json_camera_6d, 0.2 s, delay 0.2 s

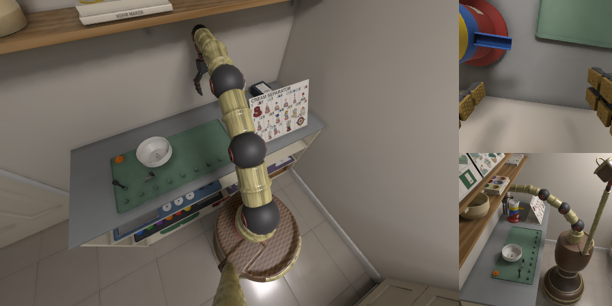R -121 -394 946, 5 57 82, -78 53 -32, 128. Base. Camera 817, 0 -53 -85
{"arm": {"position": [-0.121, -0.394, 0.946], "rotation": [0.618, 0.629, -0.473, -0.785, 0.529, -0.322], "gripper": 0.128}, "base": [0.000, 0.000, 0.000]}

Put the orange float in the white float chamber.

{"arm": {"position": [-0.203, -0.340, 0.930], "rotation": [0.342, 0.733, -0.588, -0.939, 0.290, -0.185], "gripper": 0.083}, "base": [0.000, 0.000, 0.000]}
